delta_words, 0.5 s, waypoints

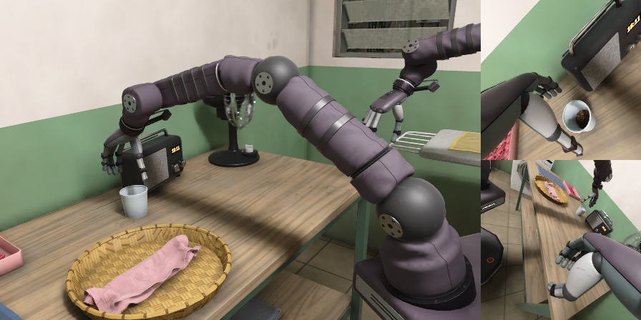R 434 348 1167, 0 100 0, -97 0 -24, 40, tips 15 14 140, 21 69 141, 4 69 140, -13 70 136, -27 73 121. L -325 389 1051, 0 100 -1, 77 0 -64, 112, tips 15 21 138, 21 -105 141, 4 -105 141, -13 -106 136, -28 -105 121. Camera 1339, -1 32 95, 100 3 0

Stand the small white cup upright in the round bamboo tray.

R right 3 away 1 tipaway 0 close 1t500499500i500501499m499500500r500501500l500499500 L right 1 down 80 away 5 tipaway 0 open 1t500500501i500500500m500500500r500500500l500500500
